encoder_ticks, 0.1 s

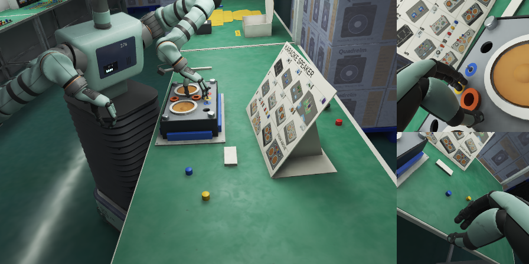R joints 36 78 3 125 111 -98 52, 466 -296 182, 0 0 -100, 91 42 0, 17, tips 13 24 105, 18 54 106, 3 54 106. L joints 121 49 -103 129 99 -103 163, 454 95 99, 0 2 -100, -92 -40 -1, 47, tips 13 -9 104, 18 -69 105, 4 -68 105. Torso joints 168. Base. Camera 1193 -653 612, -59 59 -54, 75 66 -9
2454,2931,2085,3473,3311,928,2635,17,13,24,105,18,54,106,3,54,106,3424,2603,877,3513,3179,875,3906,47,13,-9,104,18,-69,105,4,-68,105,168,0,0,2048

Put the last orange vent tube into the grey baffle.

2453,2931,2085,3473,3311,928,2634,18,13,24,105,18,54,106,3,54,106,3436,2615,883,3521,3186,876,3905,44,13,-12,104,18,-67,105,3,-68,105,168,0,0,2048
